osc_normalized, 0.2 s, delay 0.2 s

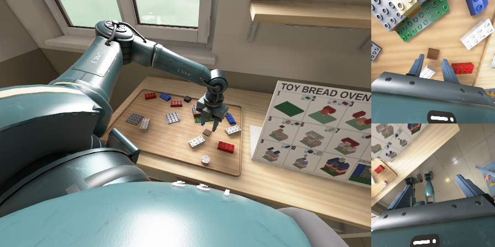R 396 -264 329, 0 0 -100, 0 -100 0, 110. L 451 223 56, 0 -1 -100, 5 -100 1, 44. Base. Head 40 48. Camera 90 51 496, 52 43 -74, 64 -77 0

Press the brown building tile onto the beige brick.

[0.000, 0.000, 0.000, 0.000, 0.000, 0.000, -1.00, -0.004, 0.001, -0.090, 0.000, 0.000, 0.000, 0.19, 0.000, 0.000, 0.000, 0.000, 0.000]
